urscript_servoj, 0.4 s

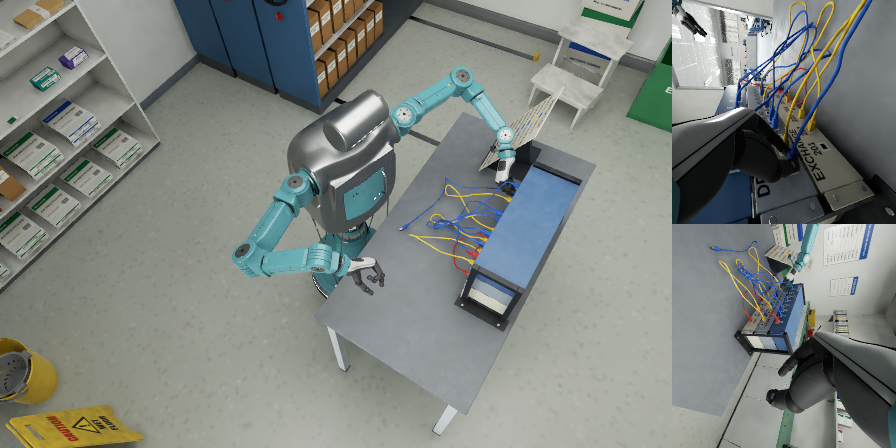R joints 100 70 -63 108 108 -64 -63, 514 -270 1190, 65 0 -76, 1 100 1, 14, tips 15 26 124, 15 68 126, 6 44 74. L joints 79 95 -94 99 147 -29 -128, 466 479 936, 65 15 -74, -26 97 -3, 2, tips 17 -35 125, 16 -58 126, 6 -45 63. Torso joints 299. Base. Camera 969 -637 2526, -45 26 -85, 62 78 -9
servoj([1.7408, 1.2203, -1.1046, 1.8884, 1.8778, -1.1212, -1.0909]) # right
rq_move(217) # right
set_thumb([0.015, 0.026, 0.124]) # right
set_index([0.015, 0.068, 0.126]) # right
set_middle([0.006, 0.044, 0.074]) # right
servoj([1.3707, 1.6661, -1.6394, 1.7296, 2.5599, -0.5094, -2.2405]) # left
rq_move(250) # left
set_thumb([0.017, -0.035, 0.125]) # left
set_index([0.016, -0.058, 0.126]) # left
set_middle([0.006, -0.045, 0.063]) # left
set_torso([0.299])
set_base([0.000, 0.000, 0.0000])

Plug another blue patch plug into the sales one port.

servoj([1.7404, 1.2115, -1.1073, 1.8798, 1.8740, -1.1220, -1.0916]) # right
set_thumb([0.016, 0.027, 0.124]) # right
set_index([0.015, 0.067, 0.125]) # right
servoj([1.3779, 1.6061, -1.6262, 1.6400, 2.5712, -0.5555, -2.2536]) # left
rq_move(255) # left
set_thumb([0.020, -0.068, 0.109]) # left
set_index([0.023, -0.024, 0.108]) # left
set_base([0.000, 0.000, 0.0004])
